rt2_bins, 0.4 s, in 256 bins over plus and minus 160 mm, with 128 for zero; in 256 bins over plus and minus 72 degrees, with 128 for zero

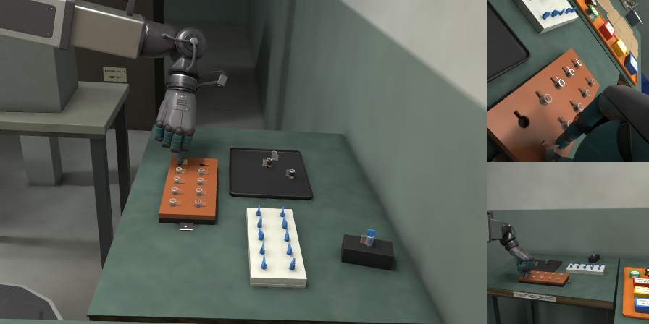R 588 -94 38, -16 7 -98, -16 -99 -4, 0, tips 23 36 122, 21 58 122, 6 29 74, -8 26 66, -19 29 67. Base. Camera 449 -970 495, 27 84 -46, 96 -28 7

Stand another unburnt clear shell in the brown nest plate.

0 128 128 128 128 128 128 248 130 115 130 127 134 129 128 128 128 128 128 128 128 128 128 128 128 128
